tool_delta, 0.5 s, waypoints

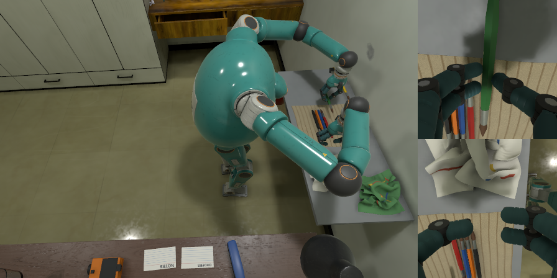R 471 879 516, -1 100 0, -100 -1 -1, 26, tips 0 -23 129, 12 21 131, -12 21 130. L 573 945 826, 1 100 -2, 100 -1 4, 9, tips 0 13 145, 12 -13 147, -12 -14 146. Base. Camera 1840, -4 85 53, 100 5 0

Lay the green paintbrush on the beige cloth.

R500500500500500500501t500500499i500500500m500500500 L428457500501500500491t500495498i500505499m500504498
